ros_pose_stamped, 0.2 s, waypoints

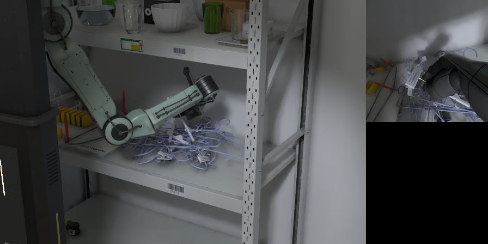R 585 -153 174, -3 83 -56, 94 -17 -30, 0, tips 20 55 145, 31 63 149, 7 60 148, -14 51 68. Base. Camera -1274 -1101 901, 84 41 -35, 44 -90 -1
pose: {position: {x: 0.5848, y: -0.1532, z: 0.1736}, orientation: {x: -0.719, y: -0.513, z: -0.258, w: 0.392}}
gripper: {position: 0.0000}
thumb: {thumb_x: 0.0201, thumb_y: 0.0552, thumb_z: 0.1455}
index: {index_x: 0.0312, index_y: 0.0626, index_z: 0.1492}
middle: {middle_x: 0.0073, middle_y: 0.0602, middle_z: 0.1479}
ring: {ring_x: -0.0137, ring_y: 0.0513, ring_z: 0.0677}
base: {forward: 0.0000, left: 0.0000, turn_left: 0.000}

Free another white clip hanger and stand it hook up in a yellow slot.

pose: {position: {x: 0.5709, y: -0.1405, z: 0.1626}, orientation: {x: -0.714, y: -0.543, z: -0.239, w: 0.372}}
thumb: {thumb_x: 0.0211, thumb_y: 0.0612, thumb_z: 0.1425}
index: {index_x: 0.0292, index_y: 0.0566, index_z: 0.1472}
middle: {middle_x: 0.0073, middle_y: 0.0572, middle_z: 0.1459}
ring: {ring_x: -0.0137, ring_y: 0.0523, ring_z: 0.0647}
